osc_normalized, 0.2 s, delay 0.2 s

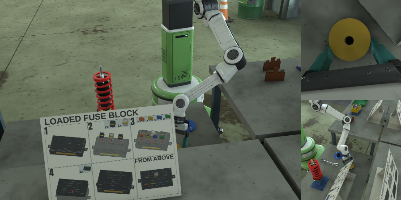R 768 -353 19, 31 -28 -91, -67 -74 0, 94. Base. Camera 1956 -813 1079, -82 24 -53, 30 95 -4

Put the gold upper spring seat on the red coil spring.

[-0.008, 0.016, -0.001, 0.000, 0.001, -0.089, -1.00, 0.000, 0.000, 0.000]
